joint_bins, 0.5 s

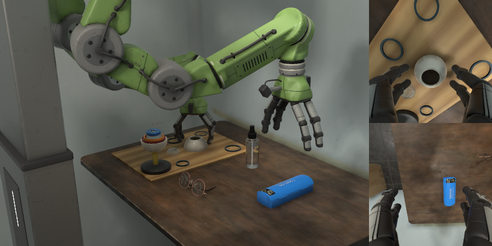R joints 17 -30 74 70 117 152 10, 420 -298 228, 0 0 -100, 0 100 0, 126, tips 18 -74 147, 18 74 147, -18 74 147, -18 -74 147. L joints 7 -2 30 62 145 109 -88, 489 248 43, 0 0 -100, 70 -72 0, 85, tips 19 50 147, 18 -51 147, -18 -50 147, -18 50 147. Torso joints 794. Base. Camera -396 -1189 679, 48 82 -33, 85 -52 -5

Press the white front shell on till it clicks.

128 128 128 128 128 128 128 255 128 128 128 128 128 128 128 128 128 128 128 128 128 133 120 122 134 116 134 171 128 128 128 128 128 128 128 128 128 128 128 128 128 128 128 128
